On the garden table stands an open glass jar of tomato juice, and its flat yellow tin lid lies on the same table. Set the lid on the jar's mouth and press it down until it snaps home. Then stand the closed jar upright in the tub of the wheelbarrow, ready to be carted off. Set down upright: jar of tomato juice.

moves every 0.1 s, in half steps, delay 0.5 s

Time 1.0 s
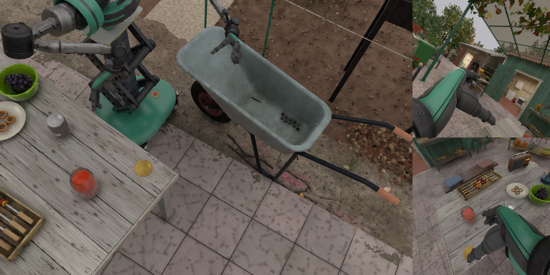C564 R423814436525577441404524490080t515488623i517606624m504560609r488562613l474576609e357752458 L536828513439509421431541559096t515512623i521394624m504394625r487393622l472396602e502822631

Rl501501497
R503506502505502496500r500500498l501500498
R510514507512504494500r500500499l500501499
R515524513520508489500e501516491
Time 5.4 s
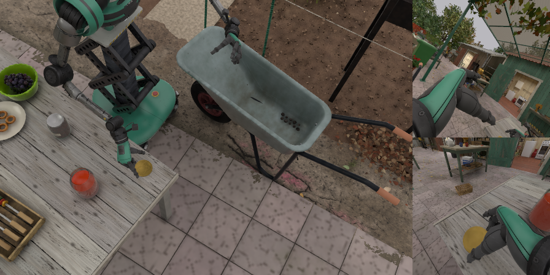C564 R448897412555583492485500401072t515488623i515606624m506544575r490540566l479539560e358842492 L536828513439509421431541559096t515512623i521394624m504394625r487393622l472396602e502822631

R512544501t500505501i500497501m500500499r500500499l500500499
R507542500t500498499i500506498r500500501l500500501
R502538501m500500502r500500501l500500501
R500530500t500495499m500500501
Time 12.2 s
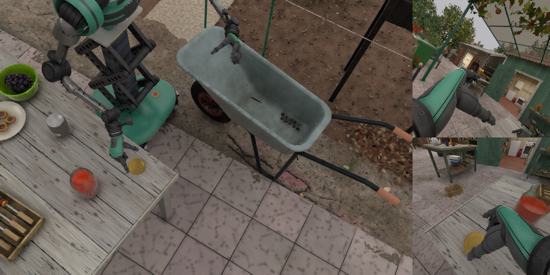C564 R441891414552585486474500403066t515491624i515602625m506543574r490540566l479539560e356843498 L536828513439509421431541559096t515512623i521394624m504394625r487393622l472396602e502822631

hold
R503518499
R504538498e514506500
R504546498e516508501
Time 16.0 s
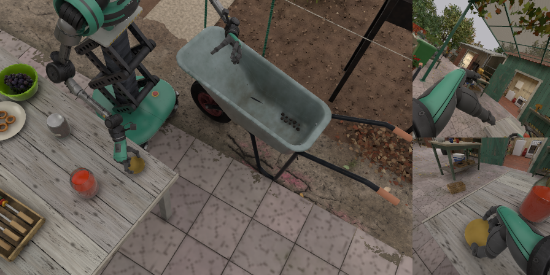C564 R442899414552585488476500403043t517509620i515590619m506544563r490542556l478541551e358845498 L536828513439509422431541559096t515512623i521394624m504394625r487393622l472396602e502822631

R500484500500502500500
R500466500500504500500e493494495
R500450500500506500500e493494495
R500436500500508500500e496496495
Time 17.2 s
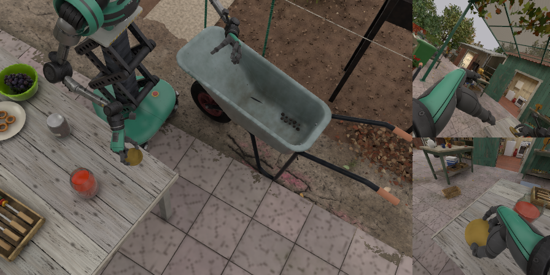C564 R442873414550584482466500406043t517509620i515590619m506545563r489542556l477542551e357843496 L536828513439509421431541559096t515512623i521394624m504394625r487393622l472396602e502822631

R424500459500512500500e473488508
R424502459500512500500e474486506
R422502461499512502500e478488507
R422502461499512502500e481490506
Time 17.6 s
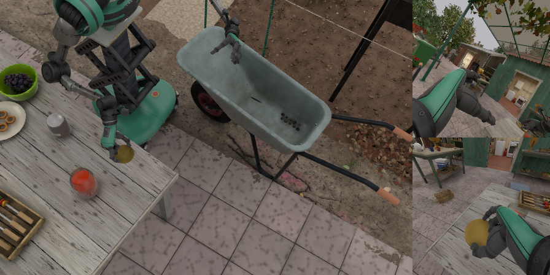C564 R431862408548584477456500410043t517509620i515590619m506545563r489542556l477542551e354841495 L536828513439509421431541559096t515512623i521394624m504394625r487393622l472396602e502822631

R422502461500512500500e483492503
R425500461500512500500e486492503
R433502466500510500500e490492500
R444500471497508501500e491492499
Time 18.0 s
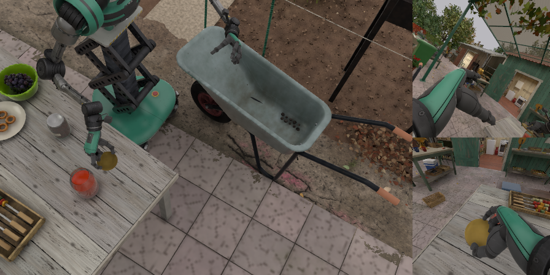C564 R414862399546585473448500414043t517509620i515590619m506545563r489542556l477542551e349839496 L536828513439509421431541559096t515512623i521394624m504394625r487393622l472396602e502822631

R457502478499506502500
R471500485500504500500
R486500493500504500500
R494500498
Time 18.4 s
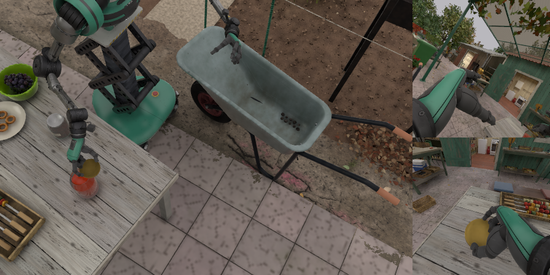C564 R399863391544585469442501419043t517509620i515590619m506545563r489542556l477542551e346837497 L536828513439509421431541559096t515512623i521394624m504394625r487393622l472396602e502822631

hold
hold
R499512497
R497524493503500499500
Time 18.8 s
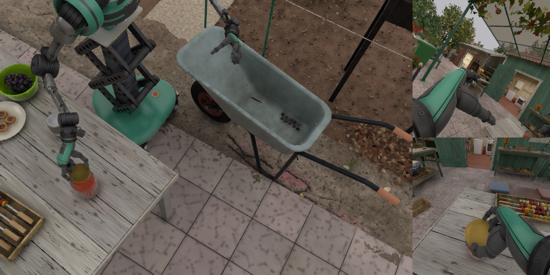C564 R392863387542585467439500421043t517509620i515590619m506545563r489542556l477542551e345836496 L536828513439509421431541559096t515512623i521394624m504394625r487393622l472396602e502822631

R498526496
R498520499
R499516502502500501500
R500514500
hold
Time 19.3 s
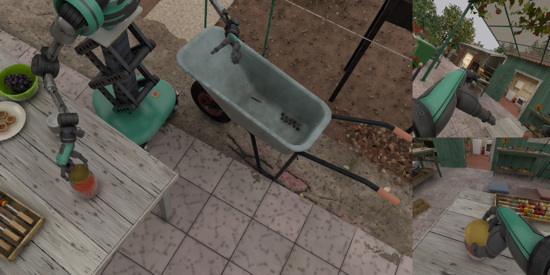C564 R392865387542585467439500421043t517509620i515590619m506545563r489542556l477542551e345836496 L536828513439509421431541559096t515512623i521394624m504394625r487393622l472396602e502822631

hold
R500508500
hold
R500510500
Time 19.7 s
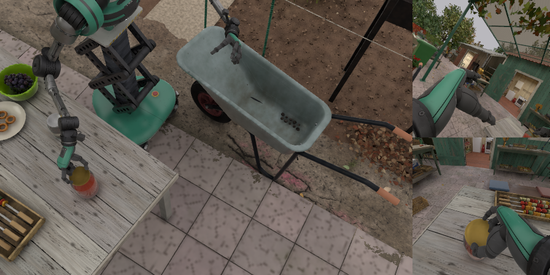C564 R391869386542585469439501421043t517509620i515590619m506545563r489542556l477542551e346837496 L536828513439509421431541559096t515512623i521394624m504394625r487393622l472396602e502822631

R500518500
R500530500
R500538500
R501546498
R502546497
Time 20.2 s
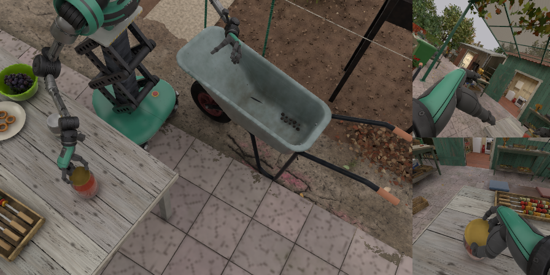C564 R391869386542585468439501421043t518510620i515590619m506545563r489542556l477542551e346837497 L536828513439509421431541559096t515512623i521394624m504394625r487393622l472396602e502822631

R502544497
R502534497
R501524496e498498496
R502516497e496496495
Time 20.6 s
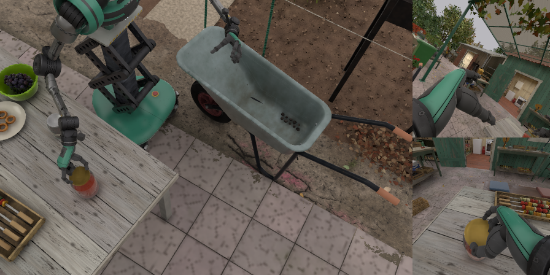C564 R391870387542584467439499421043t520510619i516591618m506545563r489542556l477542551e347838497 L536827514439509421431542559096t515512623i521394624m504394625r487393622l472396602e502822631

R502508497
hold
Rt498512498r500501500l501500500
hold
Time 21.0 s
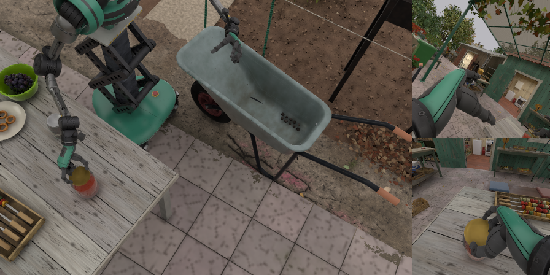C564 R391870387542585467439500421044t520509619i516591618m506545563r489542556l477542551e346837497 L536828513439509421431542559096t515512623i521394624m504394625r487393622l472396602e502822631

hold
R503508499t499506499i500491500
R501506498t500499500i499500500r500499500l499500500
R501504498t500499502i500501502
R500498500t501498503i500502503
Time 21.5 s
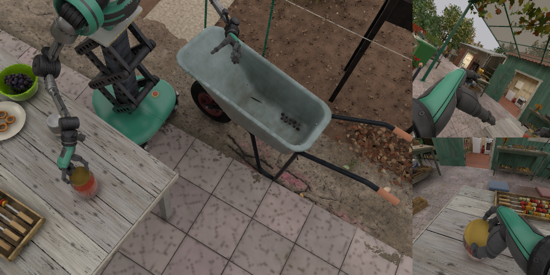C564 R391869386542585468438500421044t518509619i515590618m506545563r490543556l478542551e346837497 L536828513439509421431541559096t515512623i521394624m504394625r487393622l472396602e502822631

R502482501t501498505i501504505l501500500
R499464502499498497500t499498503i500505504l501500500
R478454511496496492500t499492502i500507503m500499504r500499503l501500501
R452456528492492487500t500486501i500509502m500499506r500499504l501498503
R427474542486488481500m500500506r500497505l501498506e453482582
R414492547484486477500t498493499i500502500m500500506r500499506l500499503e449474599
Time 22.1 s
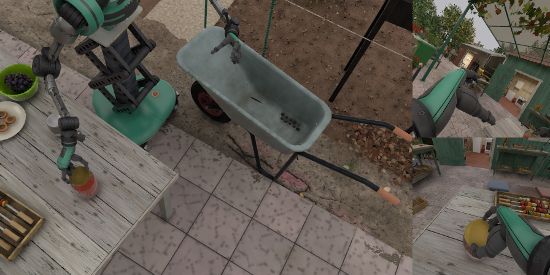C564 R391869386542585469438501421046t518507622i515591621m506545563r490542556l477542551e346837496 L536828513439509421431541559096t515512623i521394624m504394625r487393622l472396602e502822631

R414502548484486477500m500500505l501498503e454464592
R423504542485488480500m500499504r500501503l501499503e456456574
R437502532487490484500r500500502l501499503e464458553
R455502523492494487500t499500500r500500502e479472534
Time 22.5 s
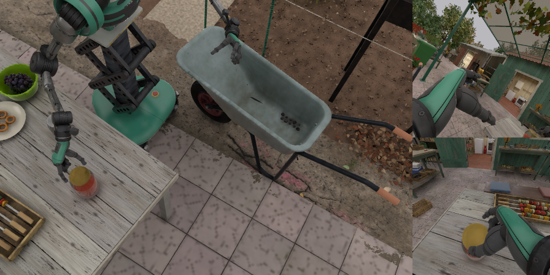C564 R385860390549581467442502419063t518495625i515602624m506544567r490541559l478541553e339834506 L536828513439509422431541559096t515512623i521394624m504394625r487393622l472396602e502822631

R478500511496496492500m500500501l500500501e493488517
R495500504l500500501e500498507
R500502500500500500500e502502501
Re500502500
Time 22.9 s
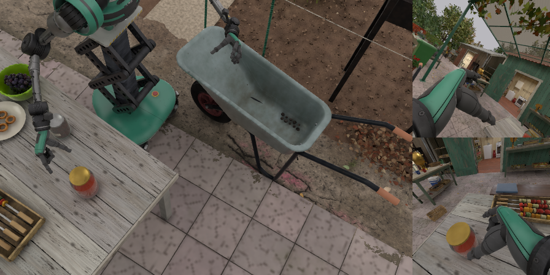C564 R368860399563568464450501413066t516491624i515602624m506544573r490540565l479539558e330826522 L536828513439509421431541559096t515512623i521394624m504394625r487393622l472396602e502822631

hold
hold
Rt500496499i501505499m500501505r500500501
Rt499487495i502514494m499510522r499501514l501500505
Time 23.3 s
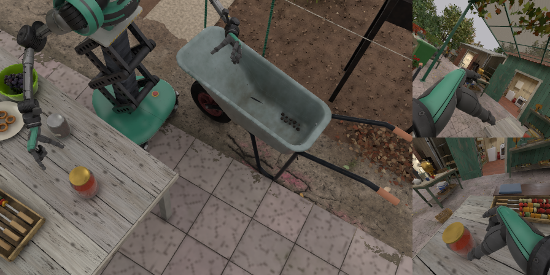C564 R364859401567564463452500412066t515491624i515602624m506543574r490540566l479539559e329825524 L536828513439509421431541559096t515512623i521394624m504394625r487393622l472396602e502822631

Rt500479489i504519489m498545539r498525541l499507530
Rt501478485i505519487m498577529r495566544l494541545
Rt500485487i504514488m499574508r499587520l489578524
Rt497493493i502509493m500545493l489576494
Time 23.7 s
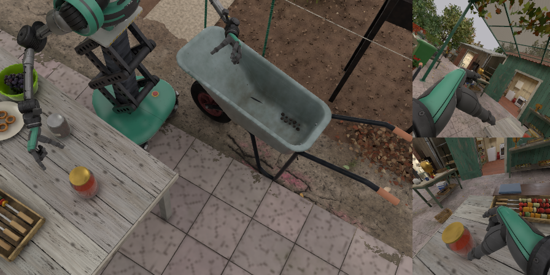C564 R364860401567564463452500412067t515491624i515603624m506543575r490540566l479539559e329825524 L536828513439509422431541559096t515512623i521394624m504394625r487393622l472396602e502822631

Rt499497497l496544478
Rt501499499r500508495l501514486
R503502499t502502502i500496504m500497503r500498502l504496504
R515516493t501508507i500493506m500491508r500495505l503495505
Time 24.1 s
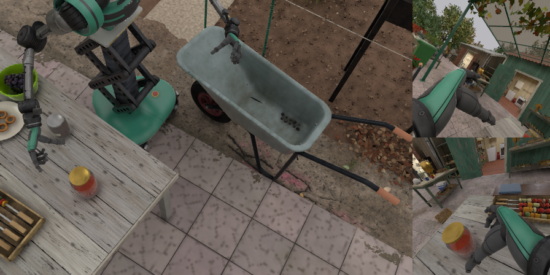C564 R364860401567564463452500412096t516468611i520624612m504602617r487583615l475561602e329825524 L536828513439509421431541559096t515512623i521394624m504394625r487393622l472396602e502822631

R526536487t500510508i500492506m500495505r500495504
R535550481t500504503i500492505m500494504r500495504
R542558478t500501501m500496503r500495504
R546556476t499500500
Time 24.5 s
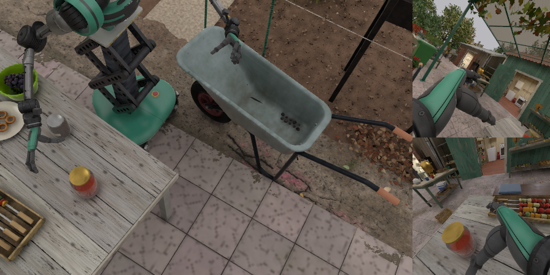C564 R364860401567564463452500412096t515464607i521630608m504630609r488630605l470621588e329825524 L536828513439509421431541559096t515512623i521394624m504394625r487393622l472396602e502822631

R546552476t500502501
R543542476t500501500m500499500
R543534476t500503501i500498501m500498500
R543528476t500501501i501500500m500500499
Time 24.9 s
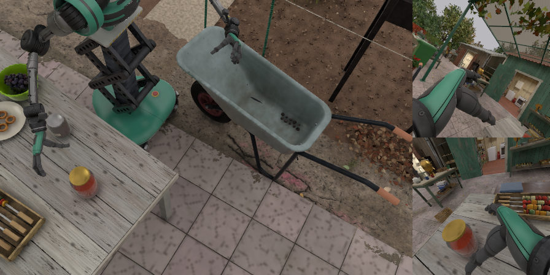C564 R370868398567564464452500412096t515472614i521620615m504622615r488623611l472615594e335831520 L536828513439509421431541559096t515512623i521394624m504394625r487393622l472396602e502822631

R542526478i500501500m500501500
R538524480i500501500m500501500
R531520483
R520510489
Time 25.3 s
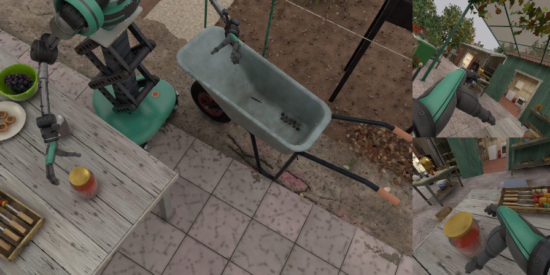C564 R381879392567564463452500412096t515474615i521618616m504619617r488620614l472615594e343839514 L536828513439509421431541559096t515512623i521394624m504394625r487393622l472396602e502822631

hold
hold
hold
hold
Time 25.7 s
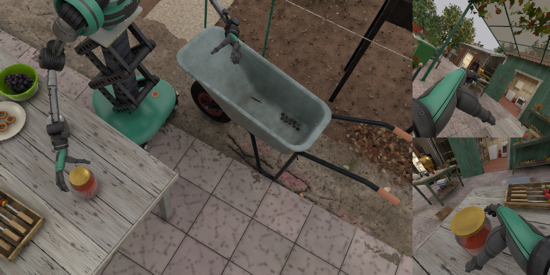C564 R388884388567564463452500412096t515475615i521619616m504620617r488620614l472615594e350843509 L536828513439509421431541559096t515512623i521394624m504394625r487393622l472396602e502822631

hold
Rt500505503i500494504m500494504r500494504l500495504
Rt500512507i500488507m500489507r500488507l500490508
Ri500487507m500488507r500488507l500489508
